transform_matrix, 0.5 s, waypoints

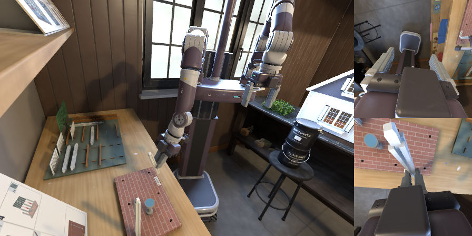R 447 -380 964, 10 -38 -92, -79 -60 16, 13. L 415 0 1243, 0 0 -100, 0 -100 0, 94. Base. Camera 949 -423 1448, -87 17 -46, 14 98 11
right matrix: 0.608 -0.787 0.099 0.447 -0.709 -0.595 -0.379 -0.380 0.357 0.160 -0.920 0.964; gripper: 0.013
left matrix: 1.000 0.000 -0.001 0.415 0.000 -1.000 0.002 0.000 -0.001 -0.002 -1.000 1.243; gripper: 0.094
base: 0.000 0.000 0.000

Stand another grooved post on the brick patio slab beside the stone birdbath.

right matrix: 0.361 -0.907 0.217 0.566 -0.697 -0.417 -0.583 -0.333 0.620 0.059 -0.783 0.967; gripper: 0.000
left matrix: 1.000 0.000 -0.002 0.415 0.000 -1.000 0.001 0.001 -0.002 -0.001 -1.000 1.243
